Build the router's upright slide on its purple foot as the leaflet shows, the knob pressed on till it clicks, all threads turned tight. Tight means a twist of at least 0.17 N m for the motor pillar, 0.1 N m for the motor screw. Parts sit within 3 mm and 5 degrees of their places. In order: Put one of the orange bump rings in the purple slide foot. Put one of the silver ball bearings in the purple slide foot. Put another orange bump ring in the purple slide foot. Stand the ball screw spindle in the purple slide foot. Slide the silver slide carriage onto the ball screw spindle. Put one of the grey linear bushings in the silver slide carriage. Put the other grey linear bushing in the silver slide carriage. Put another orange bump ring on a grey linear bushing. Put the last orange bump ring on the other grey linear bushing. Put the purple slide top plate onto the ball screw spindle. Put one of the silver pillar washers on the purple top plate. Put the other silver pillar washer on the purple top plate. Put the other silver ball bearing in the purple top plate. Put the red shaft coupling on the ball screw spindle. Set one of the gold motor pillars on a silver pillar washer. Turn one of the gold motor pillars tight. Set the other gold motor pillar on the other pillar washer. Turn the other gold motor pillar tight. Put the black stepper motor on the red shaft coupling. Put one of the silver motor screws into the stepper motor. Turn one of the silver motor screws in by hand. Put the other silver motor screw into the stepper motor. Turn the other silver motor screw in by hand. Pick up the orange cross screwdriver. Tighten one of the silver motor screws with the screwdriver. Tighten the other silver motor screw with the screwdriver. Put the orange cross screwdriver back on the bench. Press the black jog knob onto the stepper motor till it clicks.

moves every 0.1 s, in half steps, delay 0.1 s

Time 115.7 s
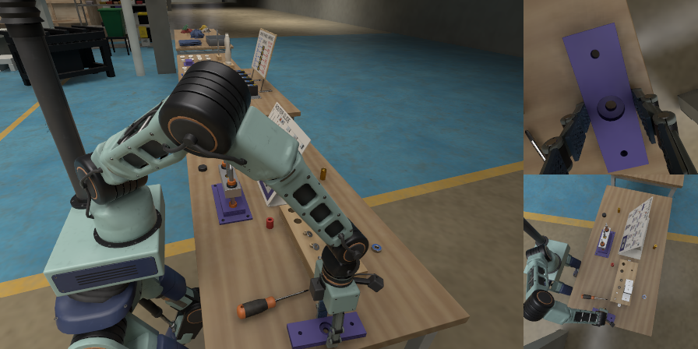C532 R541665350501600499517499402056e485529340

hold
hold
hold
R499480502
R496458507500496500500
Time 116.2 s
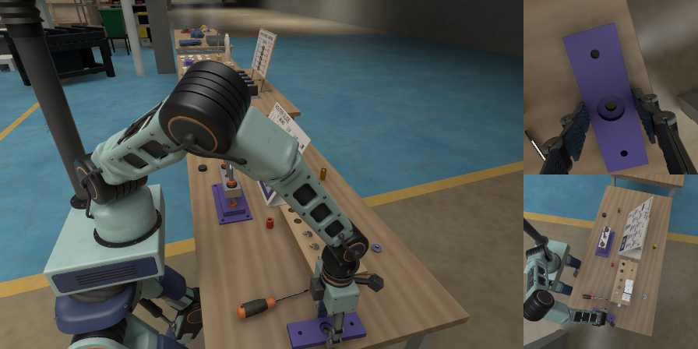C532 R541665350501600499517499402056e485529340

R487434523500490500500e468458505
R476424539500484500500
R467424555500480500500
R459428569500478500500
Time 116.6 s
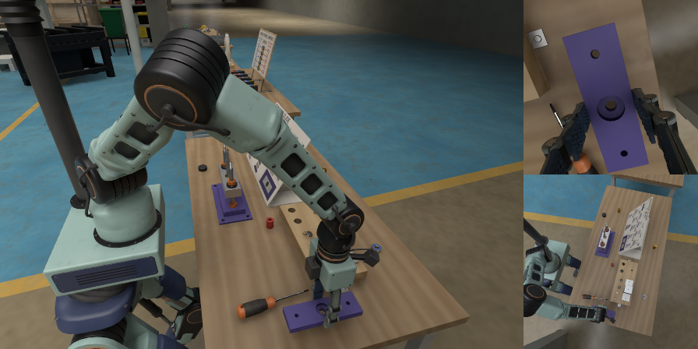C532 R538651357502600499526499403056e479520342

R453432577499474502500
R451438580501472503500
R450444582501470503500e458460530
R450446582502468501500
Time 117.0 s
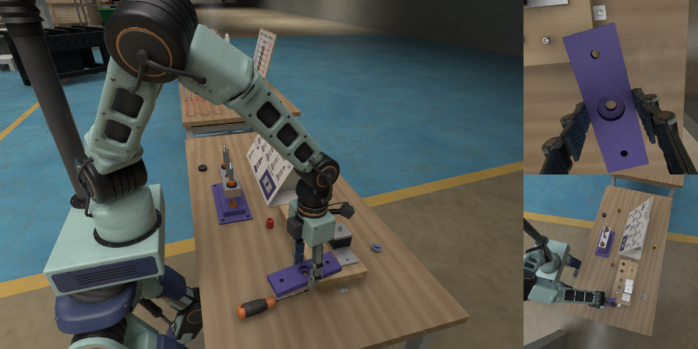C532 R528638374501600499544499410056e469508350

R450448582502466501500
R449450584502466501500
R448452585499464502500
R448452585499462502500e466476532
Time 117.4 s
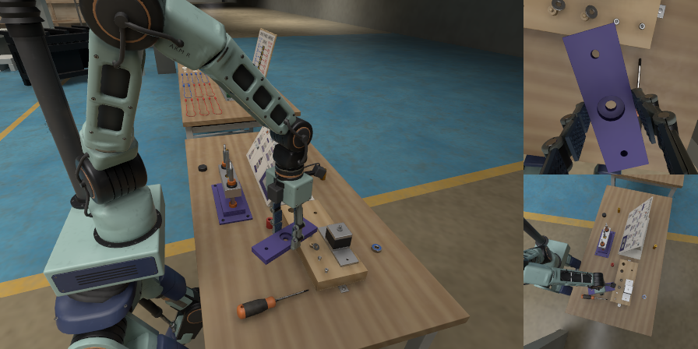C532 R517627392502600499565499424056e460500358

R449454588502462501500
R450456586502464501500
R450456586502464501500
R449456588501462503500
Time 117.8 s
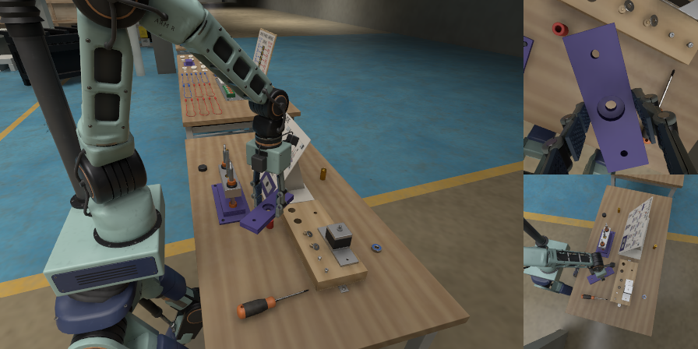C532 R506617410502600499584498445056e452494366

R449458588502462501500e484492521
R451458589502464501500e490496517
R451458589502464501500
R451460592502466501500
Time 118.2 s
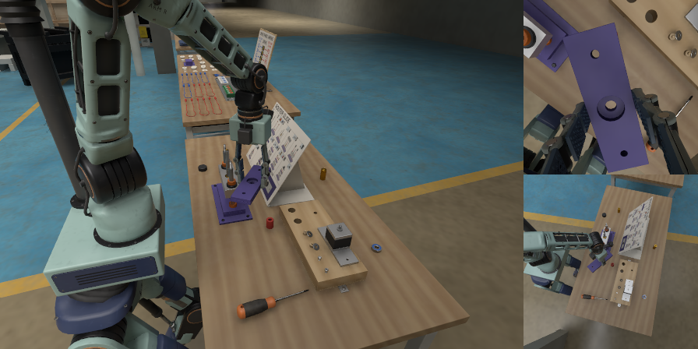C532 R495608430501600499596498470056e447492372

R450460594502466501500
R450462594502466501500
R452468595502468501500
R455472594502470501500e549514536
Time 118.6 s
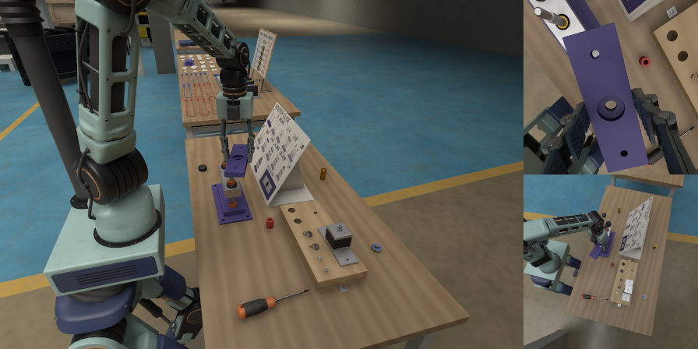C532 R484600450501600500600499496056e448492378

R460482597502474501500e560522545
R464494597502476501500e564528558
R470512595502478501500
R476528585503482499500
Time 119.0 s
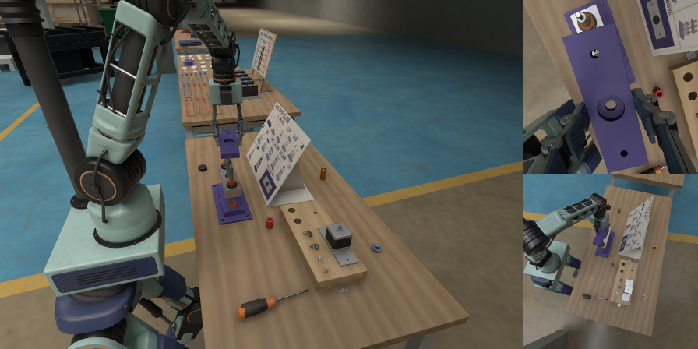C532 R476598471501600499599500516056e460496388

R482538557503486499500
R491538529503490499500
R497522510
R499506502
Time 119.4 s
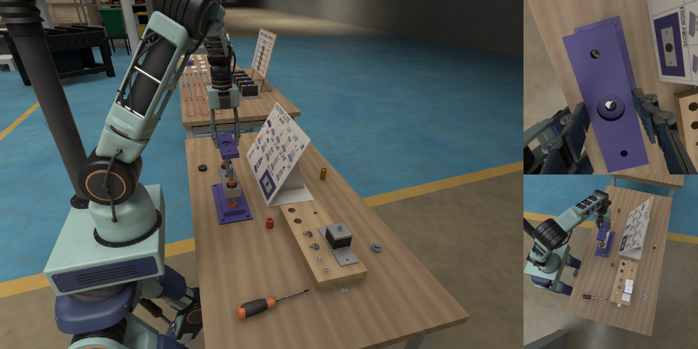C532 R473606481501600500597499525056e469502400

R501498498500500500500
hold
R500498500
R500504500
